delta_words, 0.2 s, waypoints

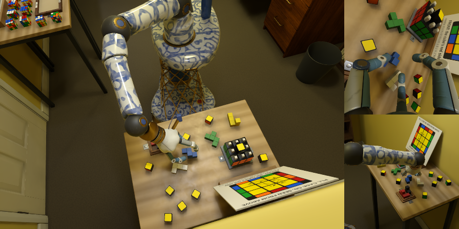R 1 798 268, 63 77 -8, 24 -29 -93, 55, tips 0 -36 147, 31 17 147, -31 18 147. Camera 879, -6 88 47, 100 7 0

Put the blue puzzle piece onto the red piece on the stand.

R left 2 up 4 away 10 tipnear 3 cw 27 tipleft 5 open 3t500500500i502500500m499501500
